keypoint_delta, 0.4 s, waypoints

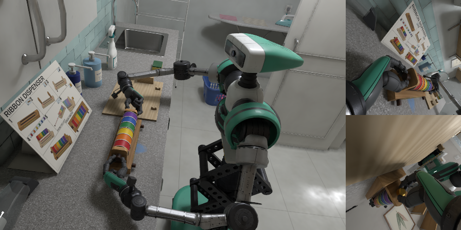R -106 740 996, -3 0 -100, 86 51 -2, 17, tips 15 30 124, 24 62 126, 6 63 125, -10 42 56, -22 42 51. L -116 739 684, 4 0 100, 99 -11 -4, 15, tips 14 -32 124, 24 -63 126, 6 -61 126, -10 -43 56, -22 -41 51. Base. Camera 1725, 8 59 80, 99 -13 0

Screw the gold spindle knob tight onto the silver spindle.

R500501501513505499487489499t502521493i498489496m500490496r500500500l500500500 L500499499486502500516499499t503479493i498512496m500510496r500500500l500500500 B500500500
